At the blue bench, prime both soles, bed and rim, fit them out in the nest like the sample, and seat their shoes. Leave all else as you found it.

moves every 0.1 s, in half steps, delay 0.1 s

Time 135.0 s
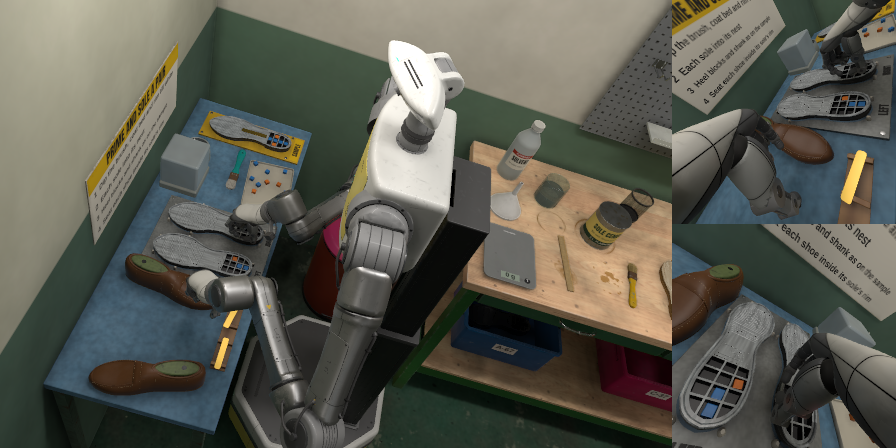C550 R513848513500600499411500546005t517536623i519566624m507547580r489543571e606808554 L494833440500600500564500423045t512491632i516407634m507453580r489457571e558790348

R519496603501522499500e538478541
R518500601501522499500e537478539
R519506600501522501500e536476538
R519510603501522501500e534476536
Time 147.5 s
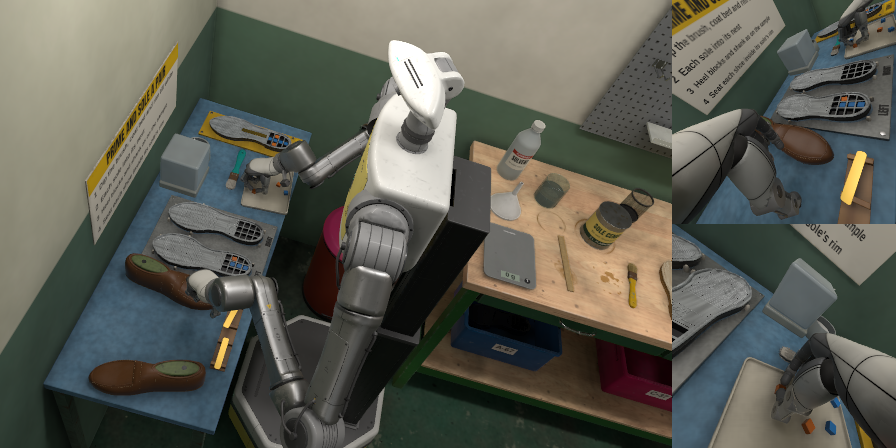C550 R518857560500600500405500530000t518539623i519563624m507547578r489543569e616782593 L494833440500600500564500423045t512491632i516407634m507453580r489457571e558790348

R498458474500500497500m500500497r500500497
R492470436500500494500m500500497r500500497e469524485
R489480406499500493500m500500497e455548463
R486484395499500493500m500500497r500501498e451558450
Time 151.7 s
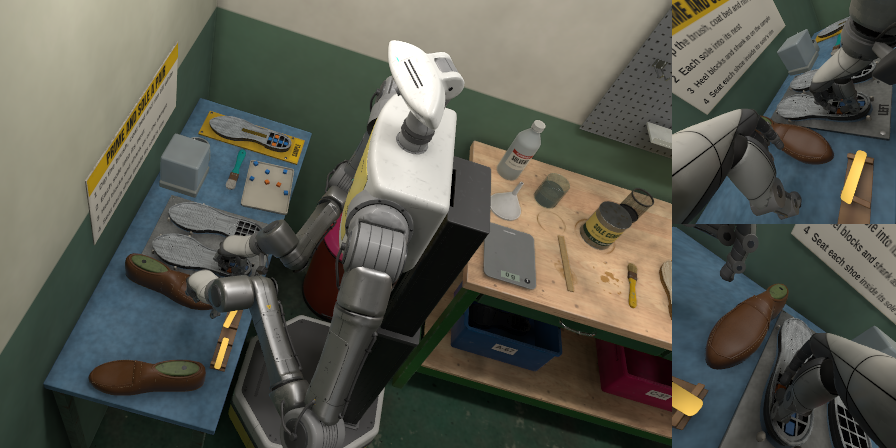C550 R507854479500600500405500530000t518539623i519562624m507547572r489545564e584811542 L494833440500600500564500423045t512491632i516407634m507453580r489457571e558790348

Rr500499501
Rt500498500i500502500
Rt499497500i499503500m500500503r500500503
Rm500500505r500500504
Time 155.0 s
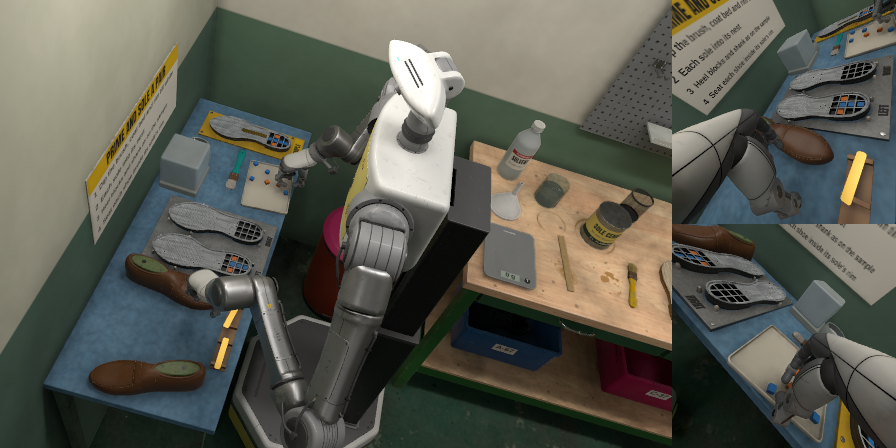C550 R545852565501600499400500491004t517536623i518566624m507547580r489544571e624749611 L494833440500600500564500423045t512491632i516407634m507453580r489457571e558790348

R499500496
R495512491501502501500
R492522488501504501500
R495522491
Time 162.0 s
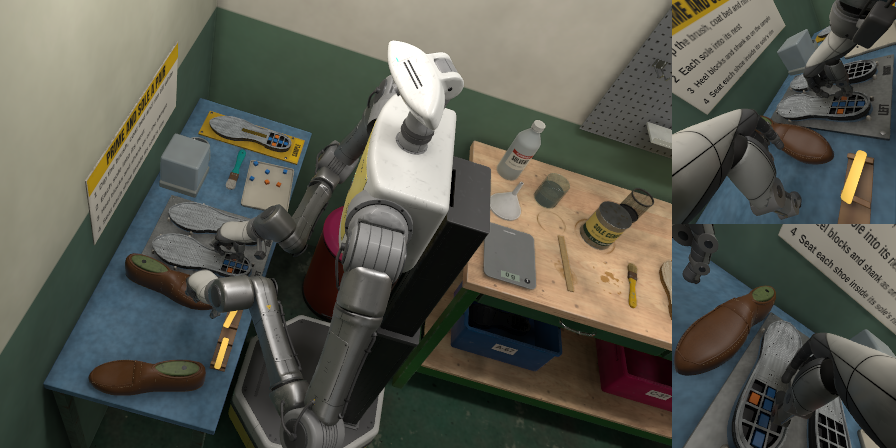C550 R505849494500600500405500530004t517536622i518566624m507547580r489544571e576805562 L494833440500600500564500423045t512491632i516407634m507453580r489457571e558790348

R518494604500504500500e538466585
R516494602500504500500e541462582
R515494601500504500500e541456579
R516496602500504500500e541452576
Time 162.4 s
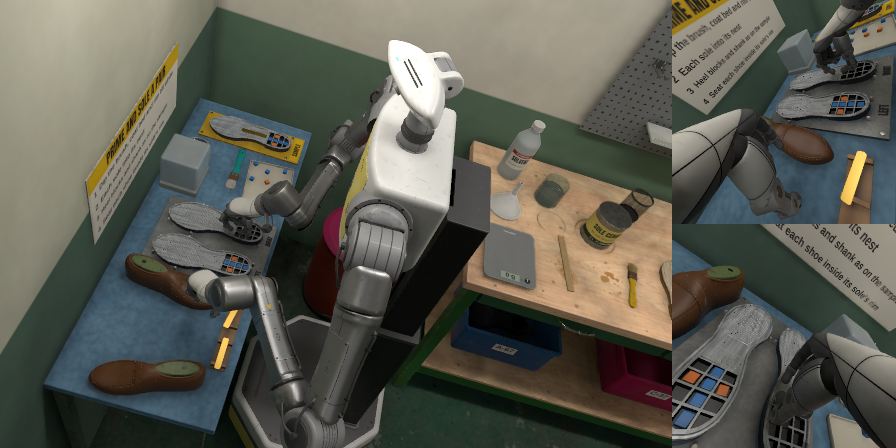C550 R508847514500600500405500533004t517536622i518566624m507547580r489544571e585797580 L494833440500600500564500423045t512491632i516407634m507453580r489457571e558790348

R516498602500504500500e543448572
R518502601500504500500e543444566
R515506601501504501500e540442561
R517508600501506501500e538440555
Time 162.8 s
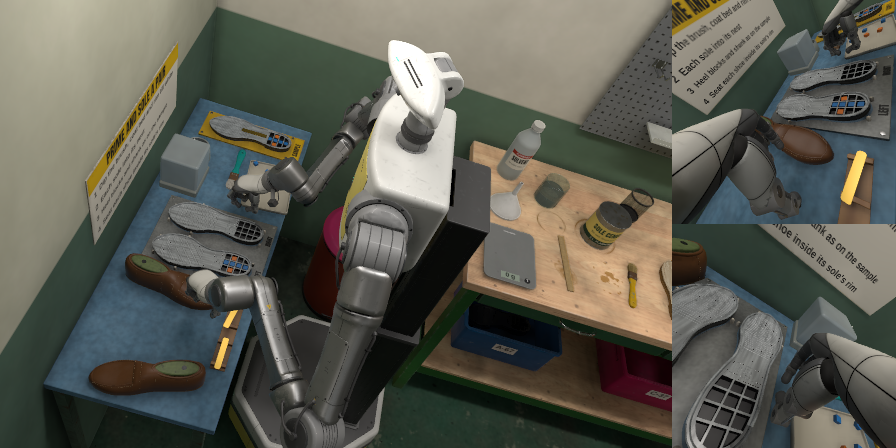C550 R512848539500600500407500536004t517536622i518566624m507547580r489544571e595784595 L494833440500600500564500423045t512491632i516407634m507453580r489457571e558790348

R517510600
R517512600500504500500
R517512600500504500500
R518512601500504500500e527440538
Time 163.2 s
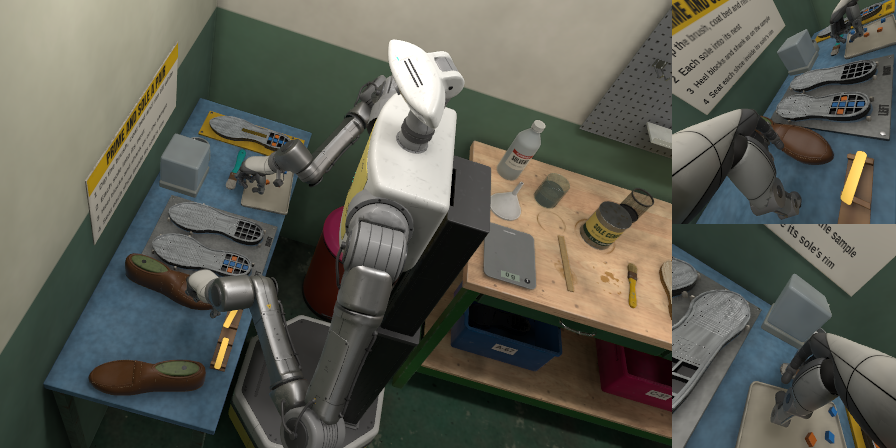C550 R515851561500600500408500539004t517536622i518566624m507547580r489544571e603771605 L494833440500600500564500423045t512491632i516407634m507453580r489457571e558790348

R515510592501504501500e522446532
R509504557
hold
R500498500
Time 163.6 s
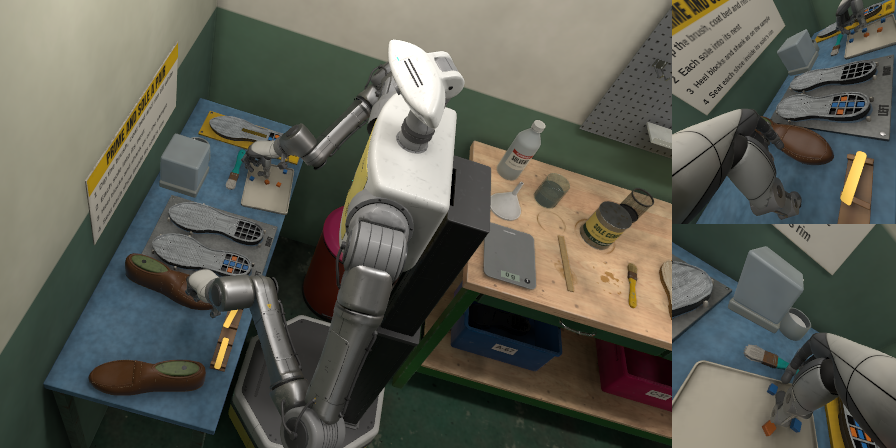C550 R517852575500600500408500540004t517536622i518566624m507547580r489544571e606764609 L494833440500600500564500423045t512491632i516407634m507453580r489457571e558790348

R500498497
hold
hold
R502498496
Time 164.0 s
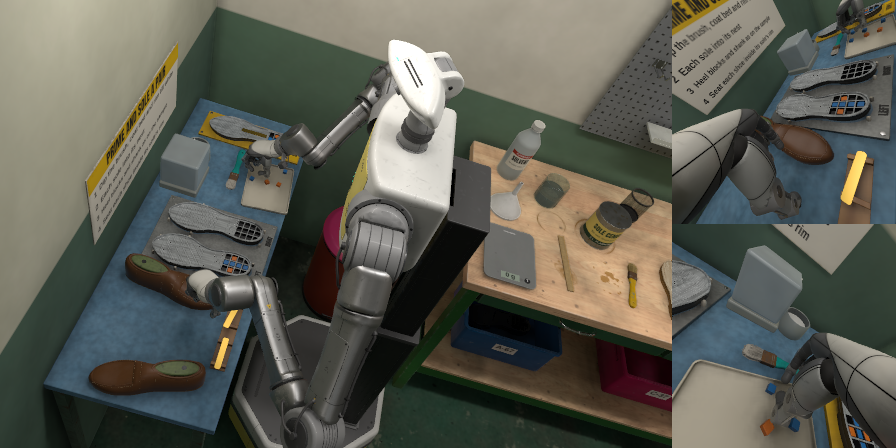C550 R517852574500600500408500540004t517536622i518566624m507547580r489544571e606764609 L494833440500600500564500423045t512491632i516407634m507453580r489457571e558790348

hold
R502498496
hold
hold
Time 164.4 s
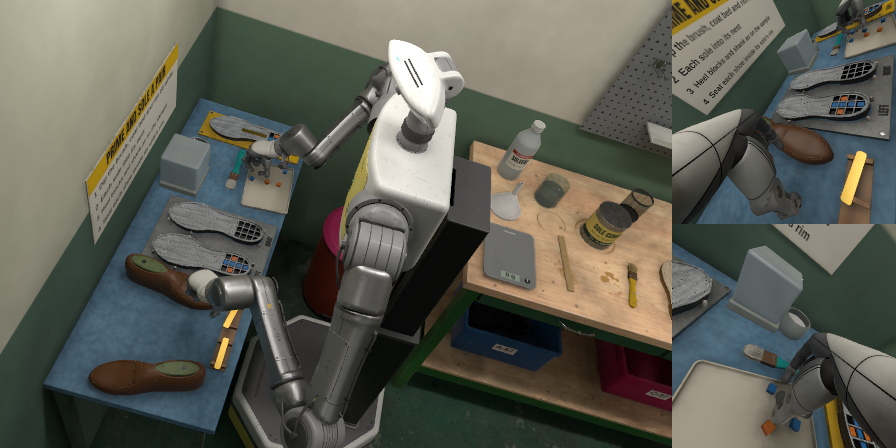C550 R517852574500600500408500540004t517536622i518566624m507547580r489544571e606764609 L494833440500600500564500423045t512491632i516407634m507453580r489457571e558790348

hold
R492512497500512500500
R485524495499520499500
R490524495500514500500
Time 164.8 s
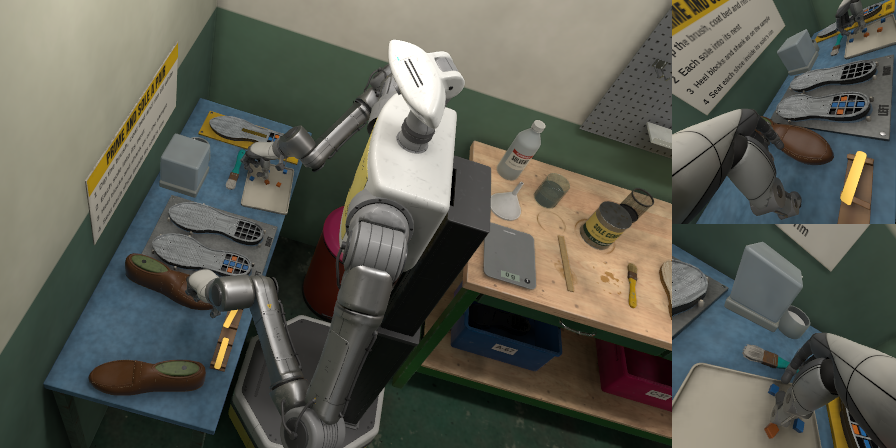C550 R515856573500600499412500548004t517536622i518566624m507547580r489544571e605769606 L494833440500600500564500423045t512491632i516407634m507453580r489457571e558790348

R499518499
R503510500
hold
hold
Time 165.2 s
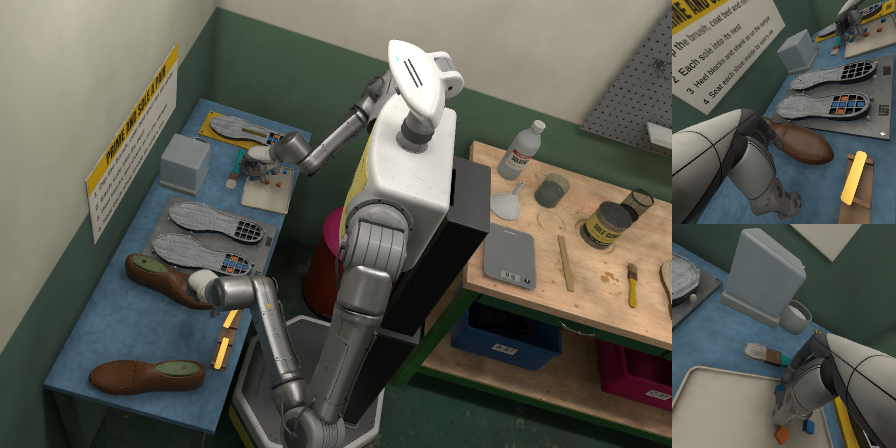C550 R515858573500600500413500549004t517536622i518566624m507547580r489544571e605771605 L494833440500600500564500423045t512491632i516407634m507453580r489457571e558790348

Rt500501500i500498500
Rt501504500i501495500
hold
Rt501504500i501495500
Rt500499500i500499500
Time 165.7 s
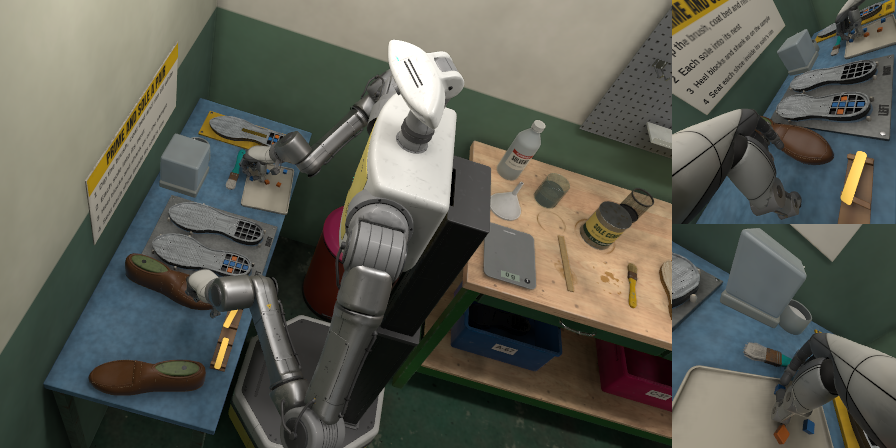C550 R515858573500600500413500549000t518539622i519562625m507547580r489544571e605771605 L494833440500600500564500423045t512491632i516407634m507453580r489457571e558790348

Rt500503499i500497498m500500499r500500499
R501496499t500504498i500496497m500500497r500500497
R501478499m500500496
R502462493r500500497
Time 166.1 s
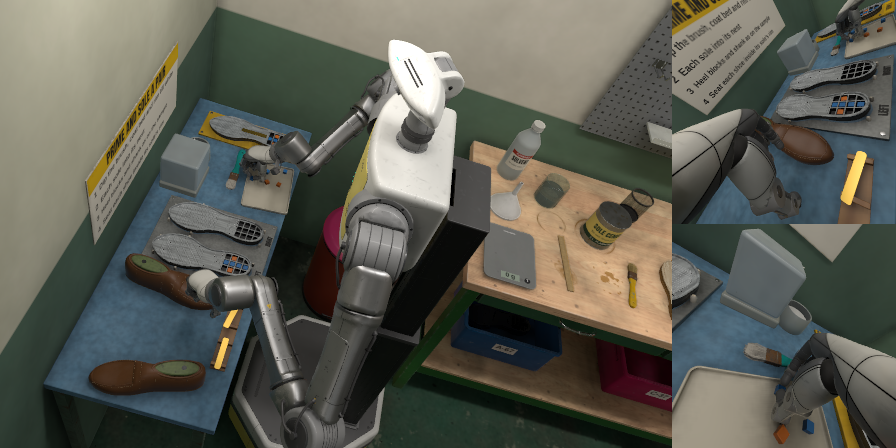C550 R515856573500600500413500549000t518538622i519562624m507547577r489544569e605770605 L494833440500600500564500423045t512491632i516407634m507453580r489457571e558790348

R507464466499498496500m500500497r500500497e487492507
R511476435499494493500m500500497r500500497e479512495
R511484415499492490500e476530484
R512488407497490491500m500501498r500501498e472538476
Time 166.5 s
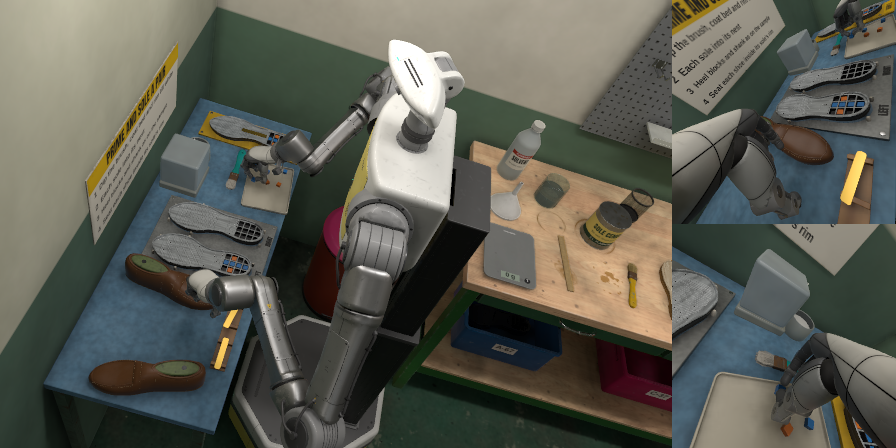C550 R516850562504600499411504546000t518538622i519562624m507547573r489544565e602772604 L494833440500600500564500423045t512491632i516407634m507453580r489457571e558790348

R513488406496490490500e471540472
R514488407496490490500e470542468
R514488407497490491500e467546462
R513488406497490491500e465548459
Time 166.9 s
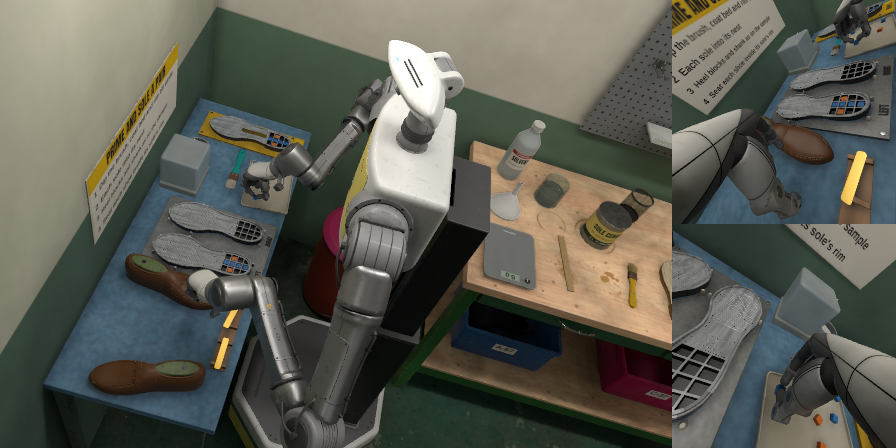C550 R519848541511599497408511539000t518538622i519562624m507548572r489545564e596781598 L494833440500600500564500423045t512491632i516407634m507453580r489457571e558790348

R514490407498492489500e462548453
R514494407496492490500e462546448
R513508408496490490500
R511520418497490491500
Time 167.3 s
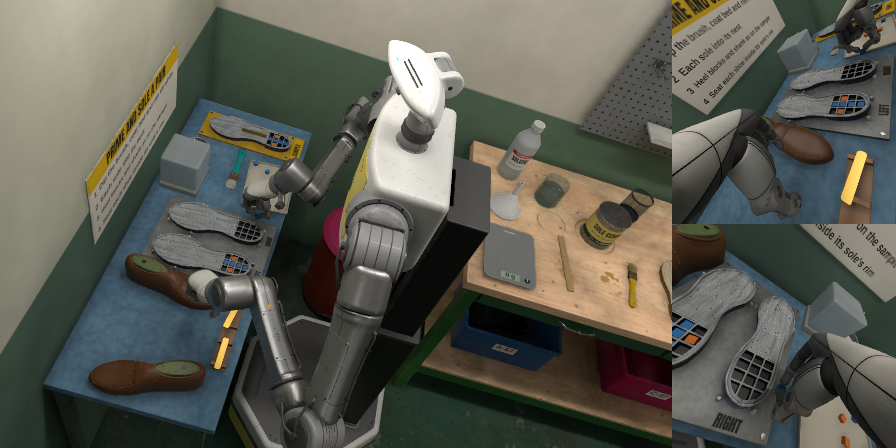C550 R522848521518598496407518532000t518538622i519562624m507548572r489545564e589792586 L494833440500600500564500423045t512491632i516407634m507453580r489457571e558790348

R509516451
R503504483
hold
hold
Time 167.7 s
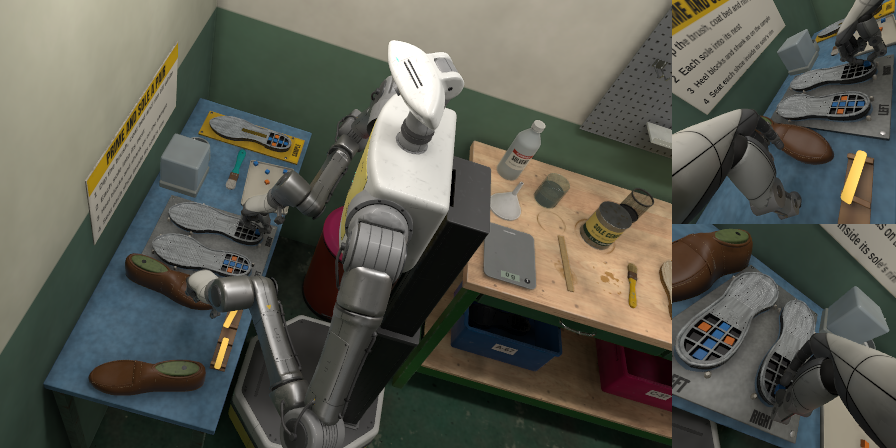C550 R523850514520598497407520530000t518538622i519562624m507548572r489545564e587796581 L494833440500600500564500423045t512491632i516407634m507453580r489457571e558790348

hold
hold
hold
R503500503
hold
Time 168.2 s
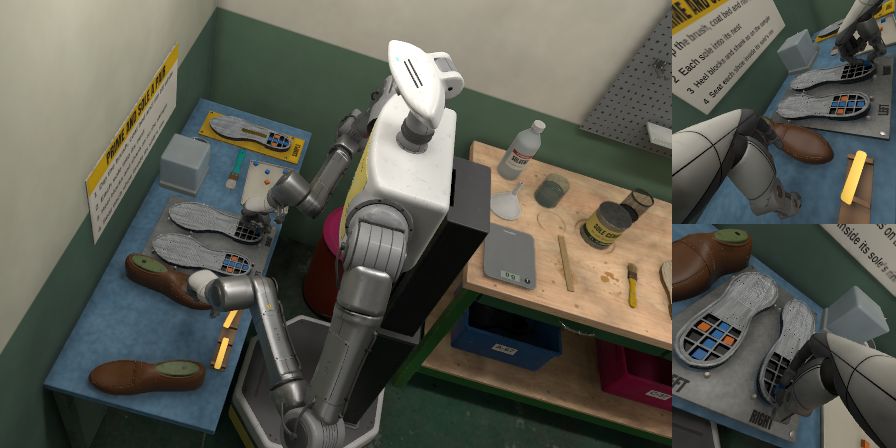C550 R523850514520598496407520530000t518538622i519562624m507548572r489545564e587795582 L494833440500600500564500423045t512491632i516407634m507453580r489457571e558790348

hold
hold
R501506499
R501514499
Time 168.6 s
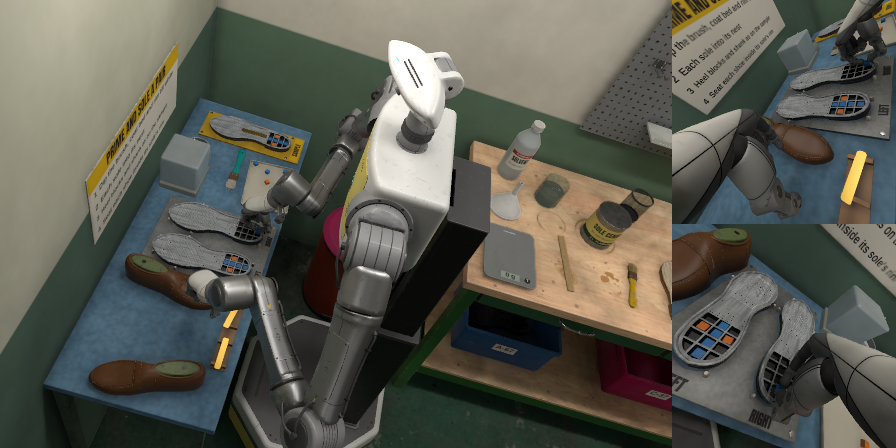C550 R523851514520598496407520530000t518538622i519562624m507548572r489545564e587795582 L494833440500600500564500423045t512491632i516407634m507453580r489457571e558790348

R500510500
R499504501
R501502499502500511500
R506502497502500520500t500501500i500499500m500500499e521500502
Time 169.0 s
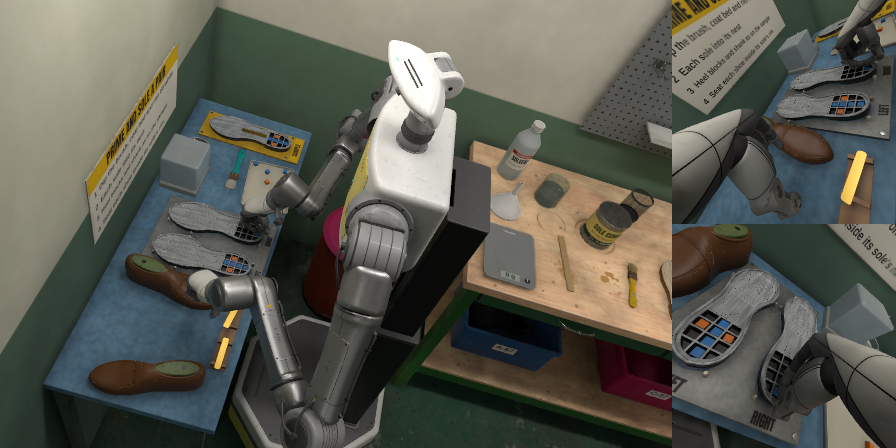C550 R522852514517598497406517530000t518542621i520558622m507548572r489545564e588796581 L494833440500600500564500423045t512491632i516407634m507453580r489457571e558790348

R507504499502500514500t499498502i499502502m500499508r500499507
Rt500501502i500498502
Rt500502501
Rt500499500i500501500
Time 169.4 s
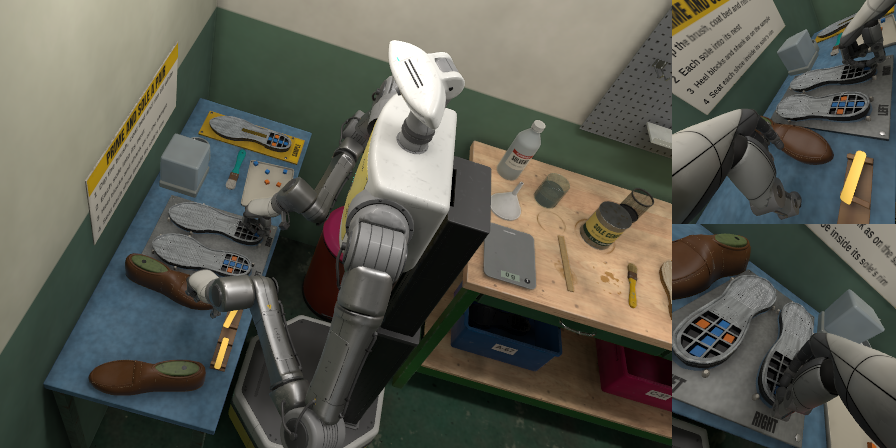C550 R523853514511599498405511530000t518542623i519558624m507546580r489544571e590796581 L494833440500600500564500423045t512491632i516407634m507453580r489457571e558790348

R503492500t499495500i499507500
R503484500t499494500i499508500
R508484500499500496500i499505500
R517486501498500489500
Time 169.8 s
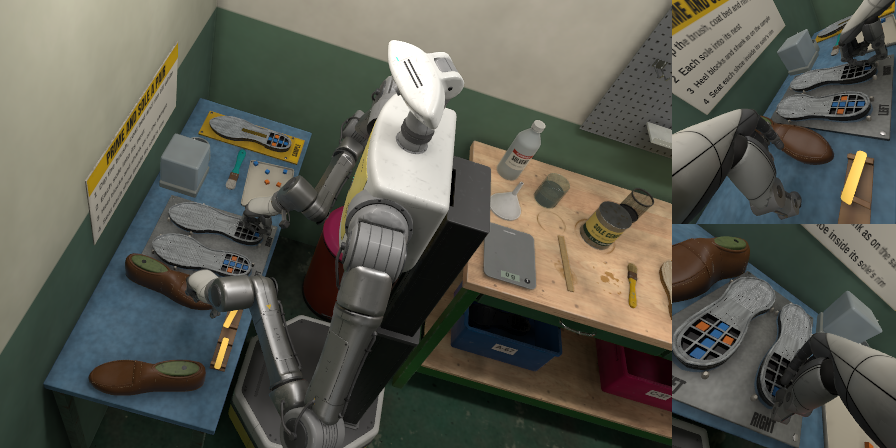C550 R524851514512599498406513530002t517537622i519565624m507547580r489544571e590796582 L494833440500600500564500423045t512491632i516407634m507453580r489457571e558790348

R524488502496500481500t500499500
R527490502495500480500
R520492501498498486500
hold
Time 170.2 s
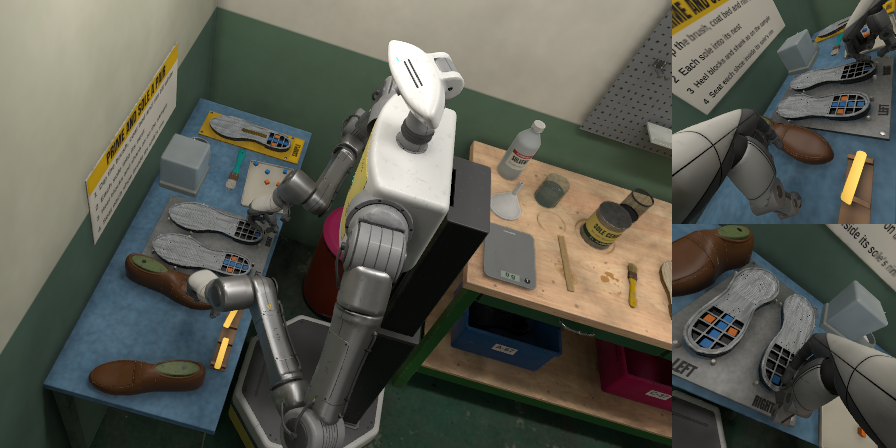C550 R529849515525597495408525529003t517536622i518565624m507547580r489544571e590795583 L494833440500600500564500423045t512491632i516407634m507453580r489457571e558790348

R503498500
hold
hold
R502500531500504503500
R503504577501510507500e534460551
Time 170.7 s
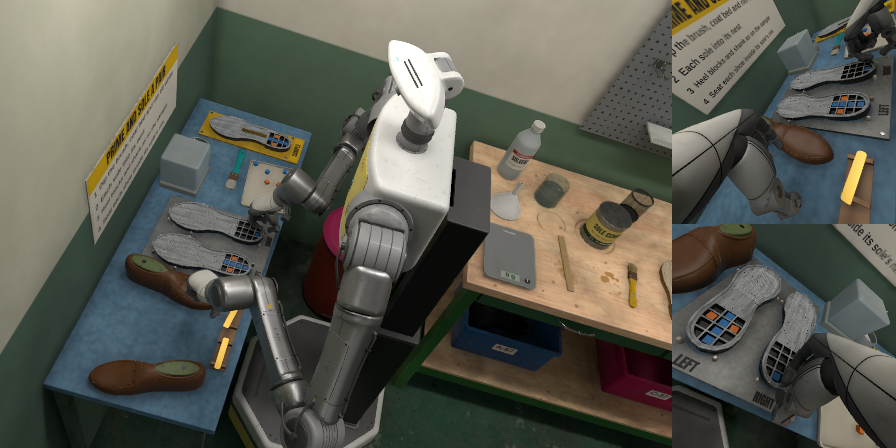C550 R529849519524597495408524531003t517536622i518565624m507547580r489544571e591794584 L494833440500600500564500423045t512491632i516407634m507453580r489457571e558790348

R504504603504514510500e545444565
R504504609505514511500e546440561
R502506608504514513500e548440554
R502506605504514513500e545440548
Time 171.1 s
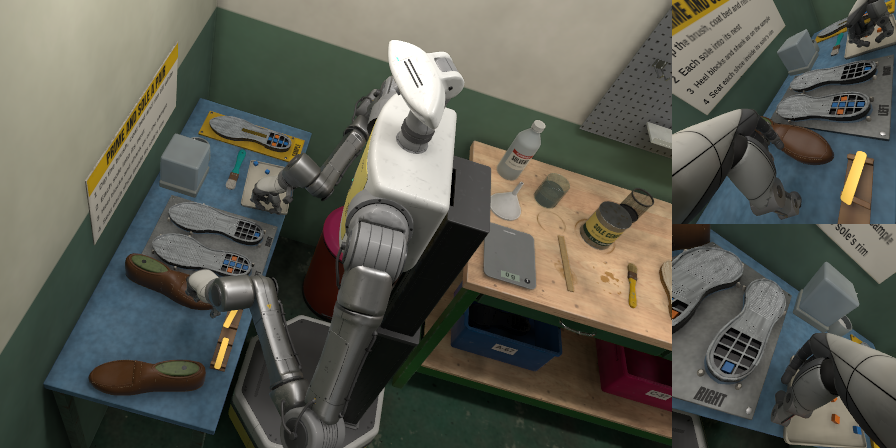C550 R529850543515599496410516541003t517536622i518565624m507547580r489544571e601781598 L494833440500600500564500423045t512491632i516407634m507453580r489457571e558790348

R502504605505514511500
R502504605505512511500
R502504605505512511500
R502504605505514511500e530446526
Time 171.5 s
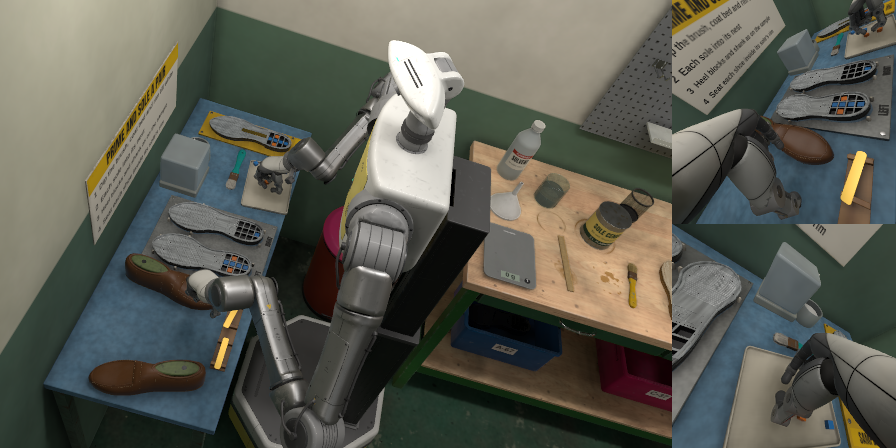C550 R528852566507600498414507550003t517536622i518565624m507547580r489544571e610768606 L494833440500600500564500423045t512491632i516407634m507453580r489457571e558790348

R504506603502514511500e526450522
R502506602504512513500e526458516
R503502571504510507500
R503500530503504503500
